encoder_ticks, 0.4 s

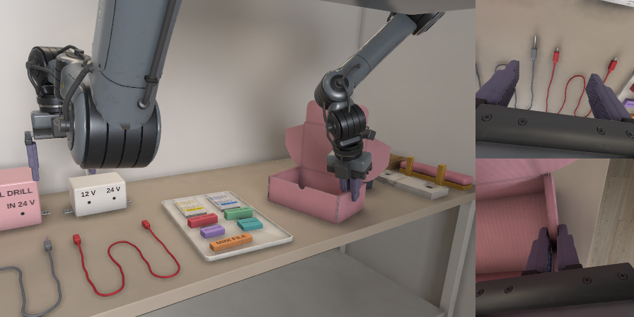R joints 73 43 -127 109 -66 -41 53, 321 -334 63, 11 -35 -93, -95 -30 0, 13. L joints 21 5 -3 84 25 -106 155, 542 295 155, 0 0 -100, -4 -100 0, 94. Torso joints 704. Base. Camera -241 382 380, 81 -53 -26, -54 -84 3
2884,2541,603,3294,1303,1587,2653,13,2287,2109,2012,2999,2327,846,3813,94,704,0,0,2048

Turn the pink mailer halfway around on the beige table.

2853,2693,633,3314,1495,1505,2168,10,2287,2109,2012,2998,2327,849,3813,94,705,0,0,2048
